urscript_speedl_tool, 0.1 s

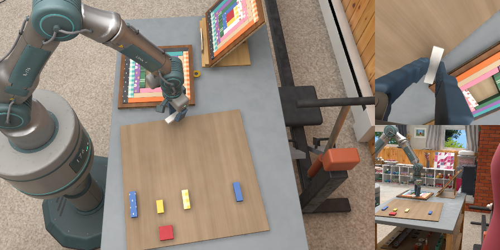R -88 1100 661, -3 100 4, -64 -5 77, 19. Base. Camera 1163, -3 88 48, 100 4 0

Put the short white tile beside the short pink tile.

speedl(in_tool([-0.049, 0.223, 0.013, -0.01, -0.06, 0.76]), a=5)
rq_move(216)
set_base([0.000, 0.000, 0.00])
